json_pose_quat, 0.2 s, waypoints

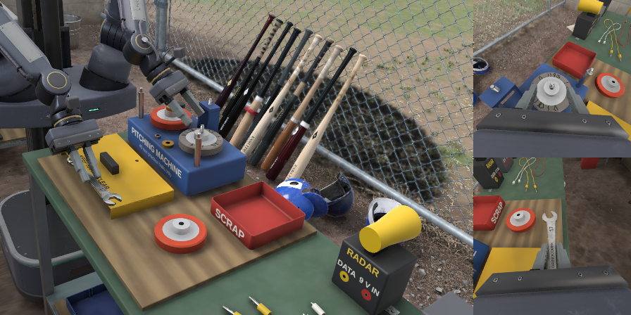R 675 -120 128, 74 11 -66, 14 -99 0, 17. L 590 187 186, 64 42 -64, 55 -84 0, 60. Base. Camera 1578 -410 736, -69 53 -50, 55 83 11
{"right": {"position": [0.675, -0.120, 0.128], "rotation": [0.030, -0.909, -0.066, -0.411], "gripper": 0.017}, "left": {"position": [0.590, 0.187, 0.186], "rotation": [0.120, -0.868, -0.259, -0.406], "gripper": 0.060}, "base": [0.000, 0.000, 0.000]}

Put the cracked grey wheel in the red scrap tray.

{"right": {"position": [0.675, -0.120, 0.129], "gripper": 0.000}, "left": {"position": [0.602, 0.195, 0.167], "rotation": [0.121, -0.868, -0.259, -0.406]}, "base": [0.000, 0.000, -0.001]}
